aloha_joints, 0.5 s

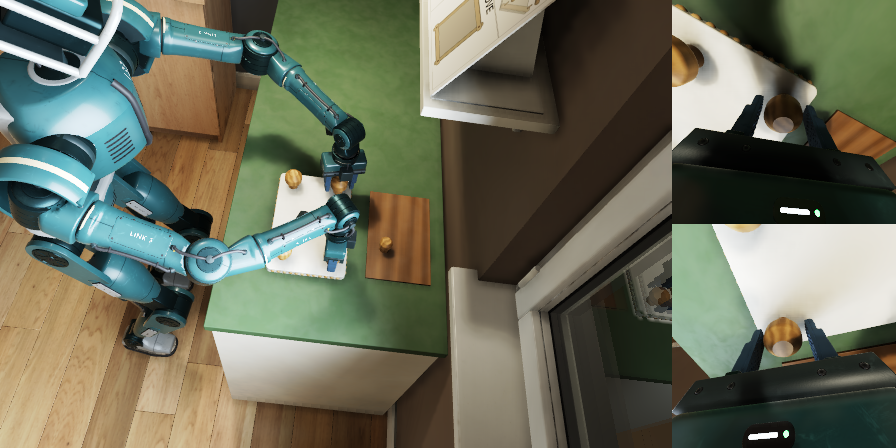R joints 71 10 -72 50 66 -88 38, 593 -94 47, 1 0 -100, 0 100 0, 56. L joints 78 16 -90 54 83 -80 -35, 590 125 46, 0 -1 -100, 96 28 0, 56. Torso joints 373. Base. Camera 536 -688 1165, 4 52 -85, 99 9 11
[1.363, 0.283, -1.569, 0.949, 1.446, -1.404, -0.609, 0.51, 1.232, 0.170, -1.255, 0.875, 1.151, -1.537, 0.661, 0.51, 0.373, 0.000, 0.000, 0.000]

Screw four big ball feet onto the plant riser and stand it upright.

[1.360, 0.280, -1.562, 0.945, 1.441, -1.412, 0.509, 0.51, 1.272, 0.182, -1.350, 0.873, 1.242, -1.498, -0.444, 0.51, 0.372, 0.000, 0.000, 0.000]
